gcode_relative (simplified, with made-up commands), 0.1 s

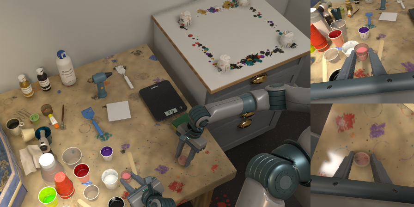R 448 281 29, -7 28 -96, 97 26 0, 46. L 436 538 107, 84 17 -51, 20 -98 1, 35. Camera -186 712 1391, 56 -27 -79, -45 -89 -1

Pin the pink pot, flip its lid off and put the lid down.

T1 G91 G1 X0.2 Y-0.7 Z-1.6 A0.0 B0.0 C0.0 S42.1
T2 G91 G1 X0.4 Y7.2 Z1.2 A0.1 B0.6 C0.3 S30.6
